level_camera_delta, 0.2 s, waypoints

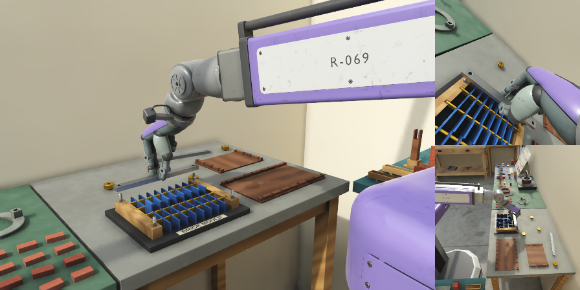R -127 269 744, 1 100 2, -67 -1 75, 11, tips 16 34 121, 24 61 123, 6 60 123, -8 28 65, -17 31 56. Base. Camera 337, 0 27 96, 100 1 0

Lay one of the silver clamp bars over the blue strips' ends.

R501501499499501500489t502516494i499492498m499490496r500500499l500500501 B500500500
